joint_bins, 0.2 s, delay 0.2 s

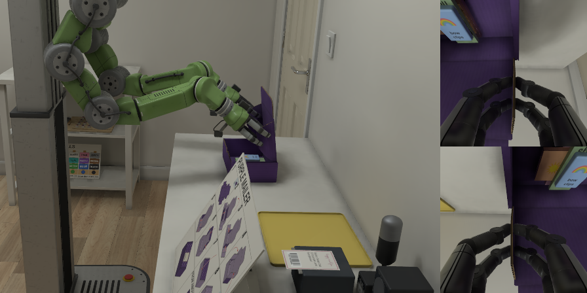R joints -15 -29 49 85 4 -64 -57, 586 -109 151, 79 2 -61, -4 100 -1, 0, tips 19 -7 144, 18 5 143, -18 6 144, -18 -6 144. L joints -15 -25 43 89 6 -65 -59, 589 105 152, 79 -4 -61, 6 100 1, 0, tips 18 5 146, 18 -6 145, -18 -7 145, -18 5 146. Torso joints 744. Base. Camera 280 -1648 689, 10 93 -34, 99 -9 5

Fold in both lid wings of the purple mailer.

119 121 111 136 85 161 153 0 128 128 128 128 128 128 128 128 128 128 128 128 122 119 113 137 89 165 146 0 128 128 128 128 128 128 128 128 128 128 128 128 128 128 128 128
